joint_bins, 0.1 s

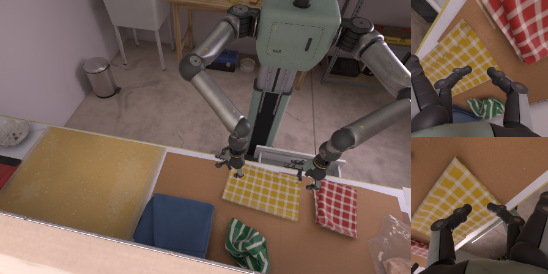R joints 88 26 -114 88 -65 -1 -73, 541 -151 955, -1 0 -100, -71 -71 0, 28, tips 0 -24 145, 23 103 129, 0 22 147, -23 103 129. L joints 83 36 -102 94 -68 -7 11, 541 163 974, 5 -9 -99, 72 69 -3, 28, tips 0 24 145, 23 -103 129, 0 -22 147, -23 -102 129. Torso joints 893. Base. Camera 1144 -155 1979, -60 -12 -79, -21 98 1

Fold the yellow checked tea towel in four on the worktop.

126 127 130 120 128 131 134 57 128 128 128 128 128 128 128 128 128 128 128 128 129 123 126 117 128 135 112 57 128 128 128 128 128 128 128 128 128 128 128 128 128 128 128 128
